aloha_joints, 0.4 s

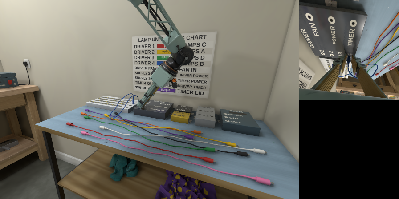R joints 33 62 68 32 75 -137, 858 -325 908, 0 61 -79, -100 1 1, 23. Torso joints 145. Camera 185 -648 1155, 89 36 -29, 38 -92 0
[0.570, 1.075, 1.188, 0.557, 1.312, -2.397, 0.13, 0.145]

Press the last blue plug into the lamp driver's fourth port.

[0.587, 1.058, 1.149, 0.543, 1.367, -2.358, 0.13, 0.145]
